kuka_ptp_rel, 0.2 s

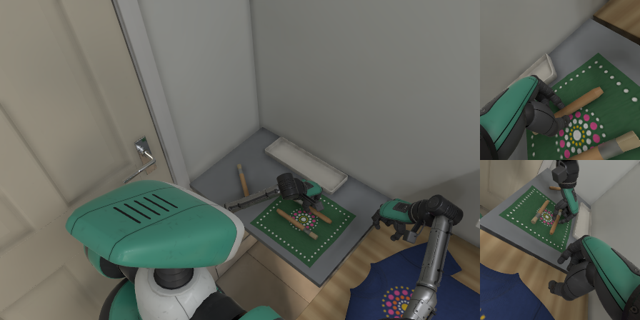R joints 80 37 -54 62 100 -86 -66, 611 -192 113, 0 3 -100, 7 100 3, 21, tips 15 22 125, 15 72 125, 6 44 74, -10 40 66, -21 39 59. L joints 47 13 -38 93 9 -84 37, 600 59 19, 0 1 -100, -100 0 0, 6, tips 16 -31 124, 16 -58 125, 7 -45 63, -11 -43 56, -22 -41 51. Torso joints 196. Base. Camera -55 -398 1090, 44 54 -72, 70 -71 -10

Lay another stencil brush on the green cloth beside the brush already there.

R: PTP_REL {A1 0.01, A2 -0.04, A3 -0.01, A4 -0.09, A5 -0.01, A6 0.00, A7 -0.04}
R: GRIP(21.4)
L: PTP_REL {A1 -0.82, A2 0.51, A3 0.03, A4 1.91, A5 -0.12, A6 -0.94, A7 0.30}
L: GRIP(0.0)
